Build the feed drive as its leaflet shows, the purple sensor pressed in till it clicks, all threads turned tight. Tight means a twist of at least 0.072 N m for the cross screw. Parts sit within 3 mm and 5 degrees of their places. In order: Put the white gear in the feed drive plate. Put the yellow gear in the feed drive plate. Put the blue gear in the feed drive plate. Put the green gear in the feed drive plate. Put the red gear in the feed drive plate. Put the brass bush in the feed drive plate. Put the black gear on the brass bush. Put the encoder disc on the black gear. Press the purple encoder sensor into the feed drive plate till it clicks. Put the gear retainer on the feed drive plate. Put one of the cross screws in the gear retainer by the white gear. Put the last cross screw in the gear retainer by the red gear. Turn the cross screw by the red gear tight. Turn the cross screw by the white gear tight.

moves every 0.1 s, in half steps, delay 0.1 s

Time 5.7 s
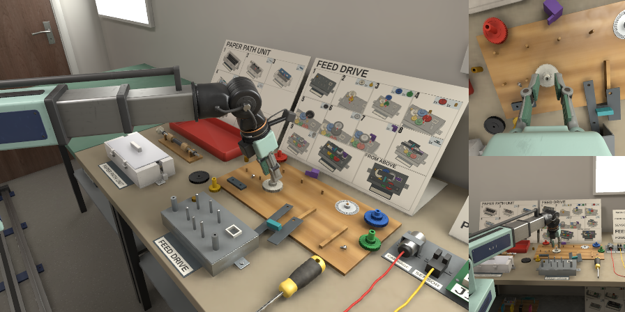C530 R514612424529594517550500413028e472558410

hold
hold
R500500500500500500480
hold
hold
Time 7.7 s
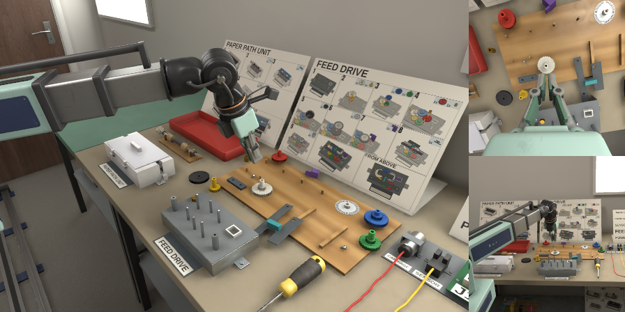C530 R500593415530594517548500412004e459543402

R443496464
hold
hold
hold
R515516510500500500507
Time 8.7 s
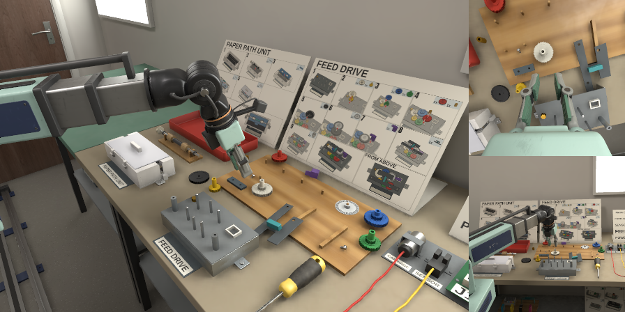C530 R497601413530594515543500410028e453548401

R550528536
R542514531
R528506519
R515502510
hold
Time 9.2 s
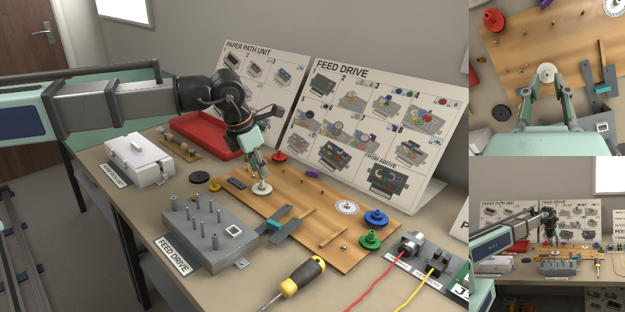C530 R506606420530594514542500409028e464553407

hold
hold
R500510500
R499522502
R499530502
R500532500
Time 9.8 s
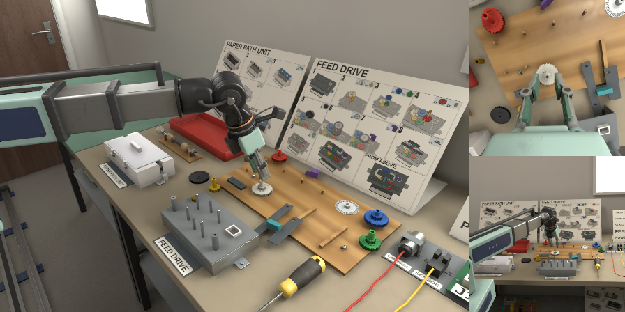C530 R506608420530594514542500409028e465554407

R500530500
R500528500
R500520500
hold
hold
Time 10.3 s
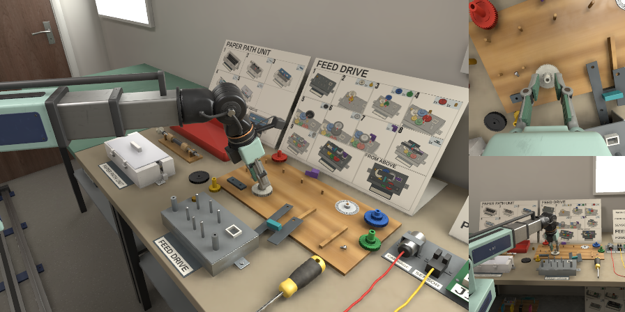C530 R506614420530594514542500409028e465559408

R500500500499500502479
hold
R500500500
hold
hold
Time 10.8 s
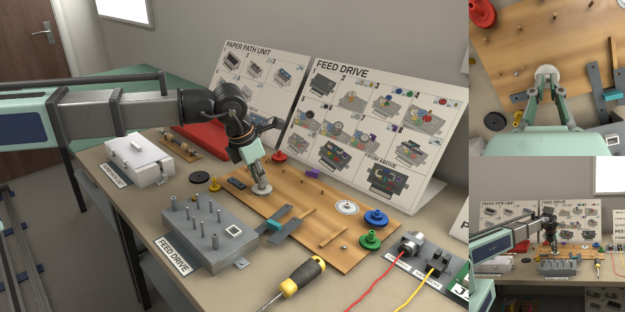C530 R506614420530594514542500409011e465559408

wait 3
R500478500
R497456498
R485432490
R468424479
R450418466
R434422455
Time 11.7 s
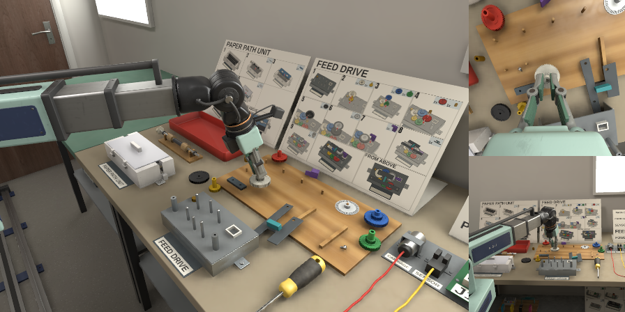C530 R505604418530594514542500409011e463552406

R420436446500502500500
R410456440500506500500
R402476434500508500500
R399488432500510500500
R402496431500510500500
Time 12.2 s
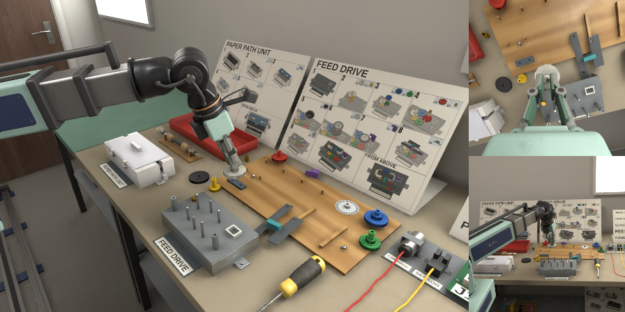C530 R488592407530594513540500408011e446542397

R407498437498508499500
R427506451498506499500
R450512466
R476512482499504502500
R490508493
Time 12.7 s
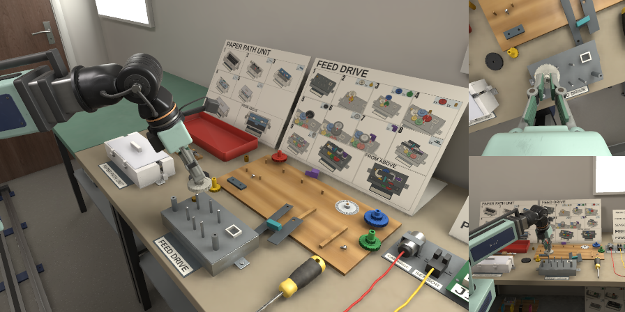C530 R470592395532594512535500406011e427542388

hold
R500500500500500500500
hold
hold
R500508500
R500514500
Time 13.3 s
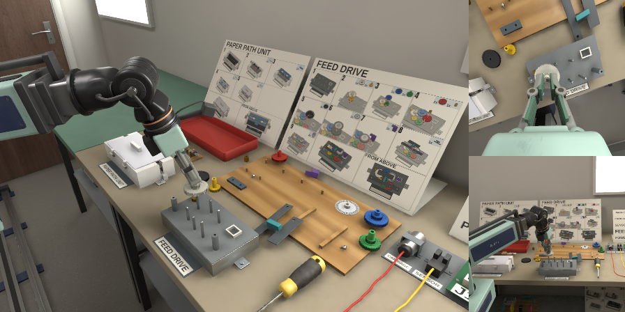C530 R469593394531594511534500406011e426543388

R500520500
R502520501
R500526500
R499532502
R500538500
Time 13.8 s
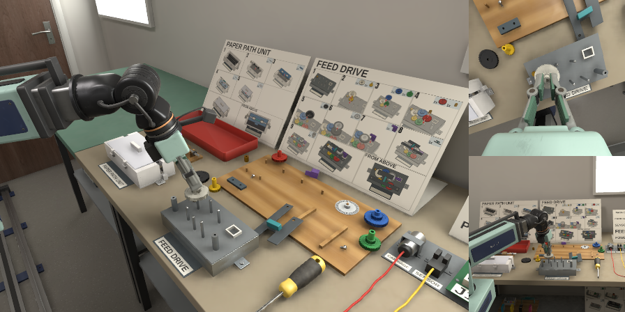C530 R469597395531594511534500406011e426546388

R500538500
R500538500
R500536500
R500526500
hold
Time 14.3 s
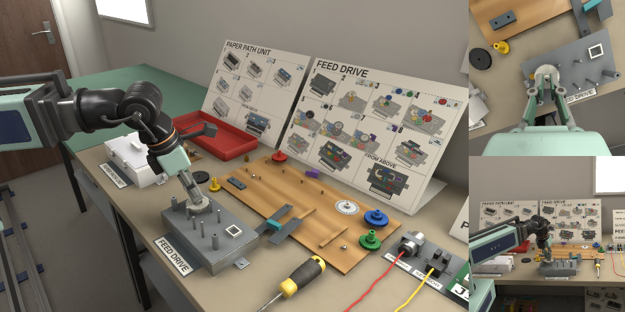C530 R469605395531594511534500406011e426552388

hold
hold
R500500500502500501510
R500500500502500501509
hold
hold
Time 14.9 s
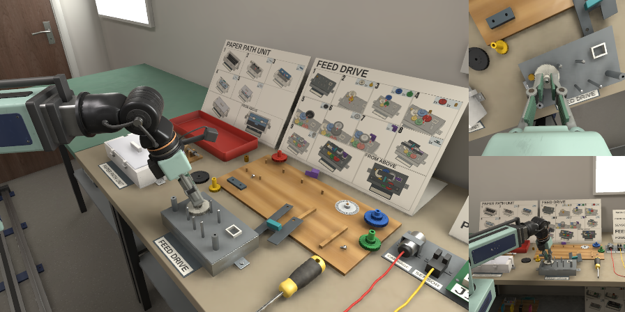C530 R469606395531594512534500406019e426554387

hold
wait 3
R500476500
R501454506500498500503
R508444534499492502500
R516452569499482502504
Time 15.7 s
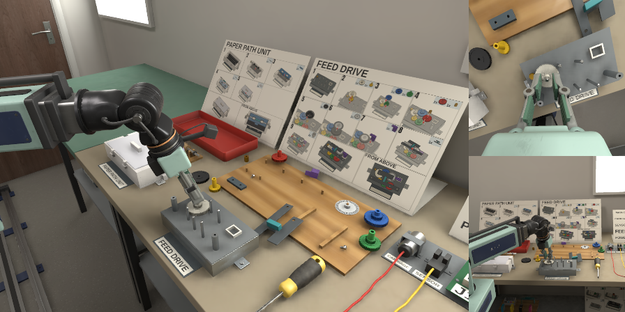C530 R469603395531594512534501406022e426551387

R524472601498474503500
R527488614498470503500
R525504613498470503500
R523516602499472502500
R517530579500480500500
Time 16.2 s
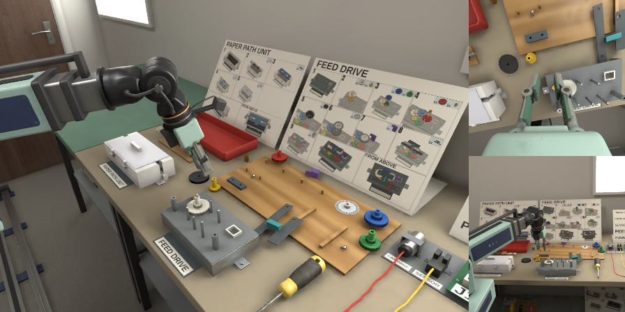C530 R473597414527595515550500413026e434546401

R512542554502488501503
R506548533
R504546519
R502532511
hold
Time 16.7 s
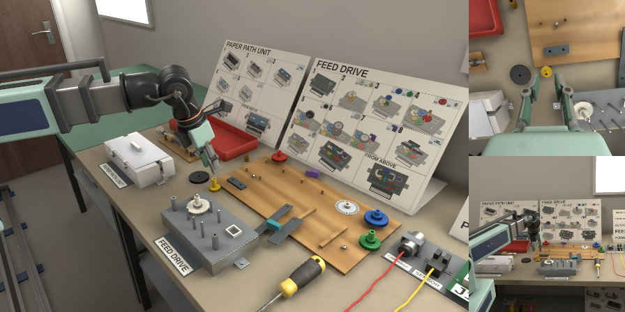C530 R476606425524595517557500418029e438552410

hold
hold
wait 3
R499512497
R499522497
R499532497
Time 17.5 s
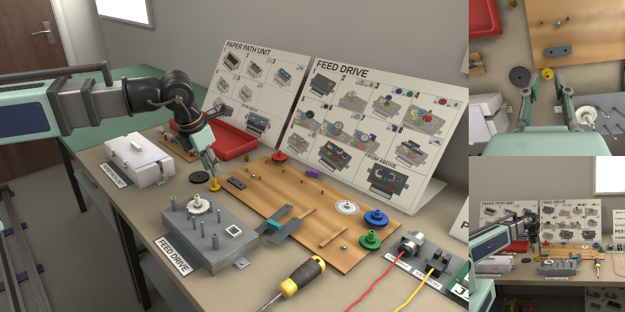C530 R476608426525595518557500418029e438554410

R498532499
R498532499
R500530500
R500520500
hold
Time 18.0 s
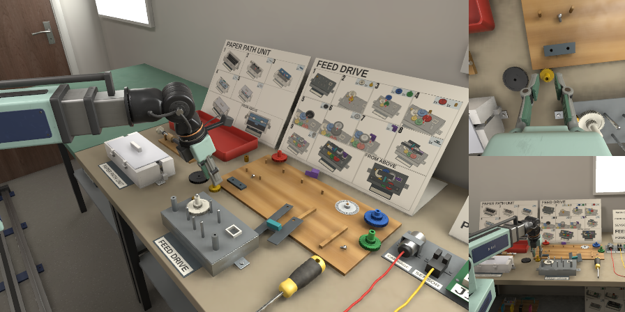C530 R476615426524595518557500418029e438560410

hold
R500500500498500499478
hold
hold
hold
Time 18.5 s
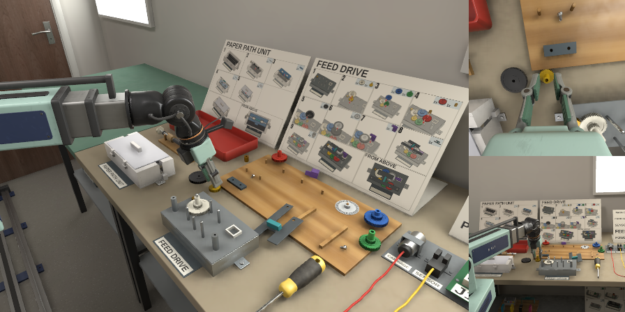C530 R476616426525595517557500418017e437561410

hold
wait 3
R500476500
R498450499
R498418496
R496402488500502500500
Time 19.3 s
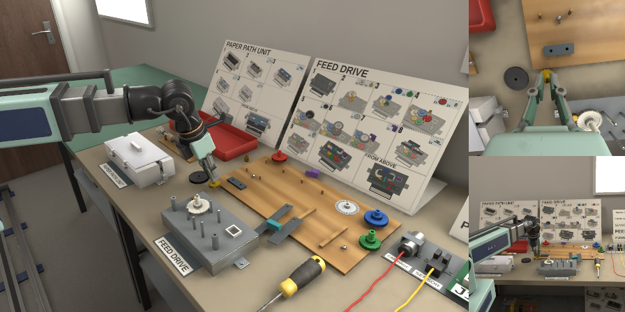C530 R476611426525595517557499418011e437558410

R490398464502506501500
R484408438502510501500
R475438408500516500500
R470468388500520500500
R464490374500524500500
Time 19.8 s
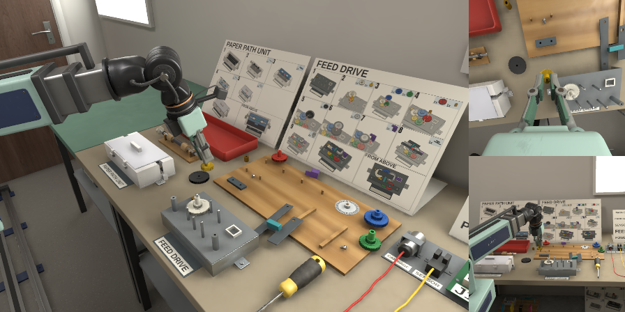C530 R473593414526595516552500415011e435542403

R464498372500526500500
R465502380500526500500
R469508392497524501500
R478518422497516501500
R487528455
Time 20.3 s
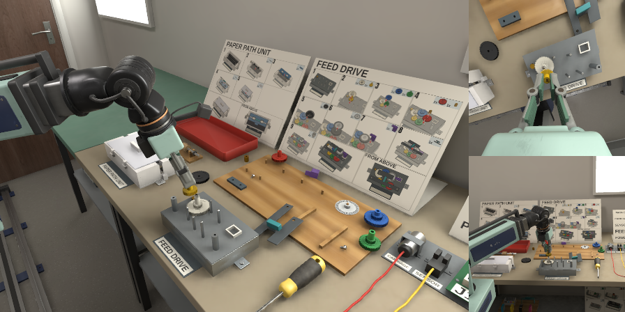C530 R466593389528595511536500407011e425542385

R496524481
R499514494500502500500
R499504497
hold
hold
